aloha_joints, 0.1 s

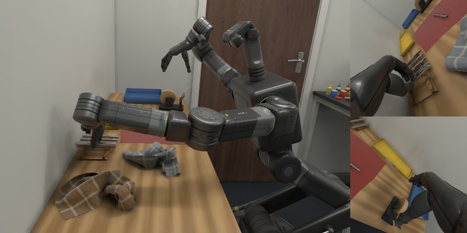R joints 151 54 -78 123 -82 109 -117, 413 -225 1024, 0 -18 -98, 100 0 0, 96, tips 15 -12 123, 21 106 124, 4 106 125, -13 107 122, -28 104 102. L joints 110 32 -78 38 132 -84 -89, 710 217 844, 20 -26 -94, 5 97 -25, 5, tips 15 -37 124, 24 -57 125, 6 -56 125, -10 -41 57, -22 -41 52. Torso joints 98. Base. Camera 539 1079 1231, -10 -94 -32, -100 8 6
[1.914, 0.550, -1.363, 0.658, 2.297, -1.458, -1.556, 0.05, 0.015, -0.037, 0.124, 0.024, -0.057, 0.125, 0.006, -0.056, 0.125, -0.010, -0.041, 0.057, -0.022, -0.041, 0.052, 2.628, 0.945, -1.367, 2.143, -1.432, 1.902, -2.040, 1.00, 0.015, -0.012, 0.123, 0.021, 0.106, 0.124, 0.004, 0.106, 0.125, -0.013, 0.107, 0.122, -0.028, 0.104, 0.102, 0.098, 0.000, 0.000, 0.000]

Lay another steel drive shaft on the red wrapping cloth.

[1.961, 0.620, -1.421, 0.828, 2.321, -1.365, -1.435, 0.00, 0.016, -0.053, 0.118, 0.022, -0.047, 0.122, 0.006, -0.049, 0.121, -0.010, -0.042, 0.056, -0.021, -0.041, 0.051, 2.630, 0.944, -1.366, 2.142, -1.430, 1.904, -2.040, 1.00, 0.015, -0.012, 0.123, 0.021, 0.106, 0.124, 0.004, 0.106, 0.125, -0.013, 0.107, 0.122, -0.028, 0.104, 0.102, 0.097, 0.000, 0.000, 0.000]
